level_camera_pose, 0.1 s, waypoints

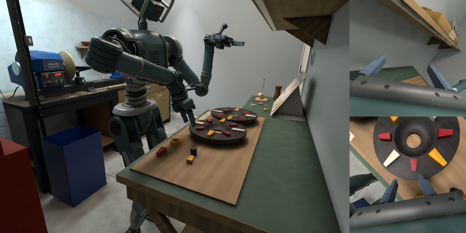R 68 290 828, 34 92 19, 48 0 -88, 55. L 295 -60 1067, 40 7 -91, -89 -22 -41, 110. Base. Camera 1228, 0 31 95, 100 -1 0
R517573457534592519548500412055 L574485517540507409411478459110 B500500500

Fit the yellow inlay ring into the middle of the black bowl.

R502580442529593521559500419055 B501501500
